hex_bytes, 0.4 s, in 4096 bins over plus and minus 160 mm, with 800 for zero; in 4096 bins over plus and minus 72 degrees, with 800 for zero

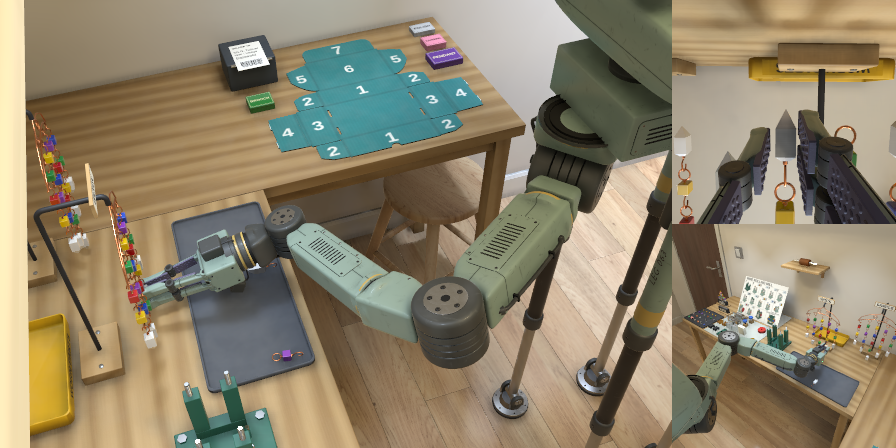R -345 899 761, -93 20 -30, 31 0 -95, 19. Base. Camera 983, -3 71 71, 100 4 0

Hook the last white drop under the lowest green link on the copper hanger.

8188057997F8803805D68800800800
